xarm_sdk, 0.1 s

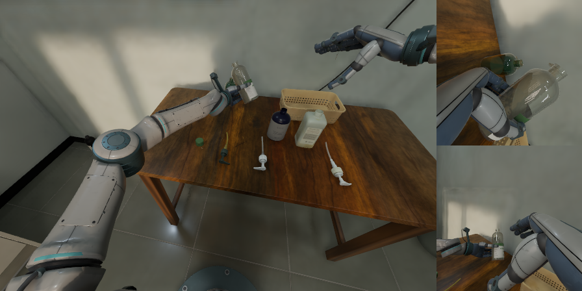R 577 -236 327, 22 63 -74, 87 21 45, 93, tips 15 -10 122, 21 103 119, 4 105 123, -13 105 119, -28 102 98. L 821 -57 131, 56 -82 12, -67 -36 65, 64, tips 14 -8 123, 21 -87 123, 3 -87 124, -13 -87 120, -28 -84 106. Camera 130 4 493, 68 5 -73, 7 -100 0
right.set_servo_cartesian([577.4, -235.6, 327.1, 148.9, -30.3, 120.6])
right.set_gripper_position(850)
right.move_thumb(14.8, -9.8, 122.0)
right.move_index(21.3, 103.4, 119.1)
right.move_middle(3.9, 105.1, 122.9)
right.move_ring(-12.6, 105.4, 119.5)
right.move_little(-28.3, 101.5, 98.4)
left.set_servo_cartesian([821.3, -56.9, 131.4, 79.4, -48.6, 42.3])
left.set_gripper_position(581)
left.move_thumb(14.3, -8.1, 123.2)
left.move_index(21.2, -86.8, 123.1)
left.move_middle(3.5, -86.8, 124.3)
left.move_ring(-12.7, -86.7, 119.5)
left.move_little(-27.6, -83.5, 106.0)

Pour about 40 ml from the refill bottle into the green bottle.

right.set_servo_cartesian([597.4, -196.8, 306.2, 151.7, -33.6, 117.2])
right.move_thumb(14.8, -9.7, 122.0)
left.set_servo_cartesian([802.6, -22.1, 132.9, 80.5, -56.7, 41.4])
left.set_gripper_position(447)
left.move_thumb(17.0, -26.3, 122.2)
left.move_index(21.3, -79.2, 124.1)
left.move_middle(3.8, -75.7, 123.2)
left.move_ring(-12.7, -86.3, 119.6)
left.move_little(-27.7, -83.5, 106.0)
